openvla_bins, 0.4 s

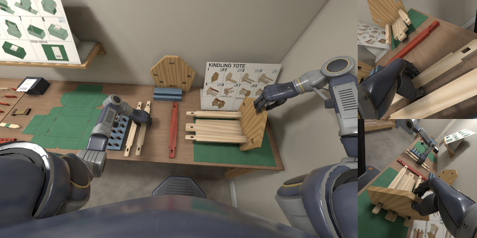R 368 -45 575, -3 49 87, -99 -10 2, 12, tips 15 32 124, 25 59 125, 7 59 125, -10 42 56, -22 42 51. L -218 42 816, -1 50 87, -100 -6 3, 34, tips 15 -20 125, 21 -70 126, 4 -70 126, -12 -69 122, -28 -73 109. Base. Head 4 60. Camera 1605, 0 -50 -87

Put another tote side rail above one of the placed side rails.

128 128 128 128 128 128 1 128 128 128 128 128 128 128 128 128 128 128 128 128 128 128 129 127 126 128 128 128 42 131 101 119 128 140 124 128 133 126 128 132 127 129 130 128 128 128 128 128 128
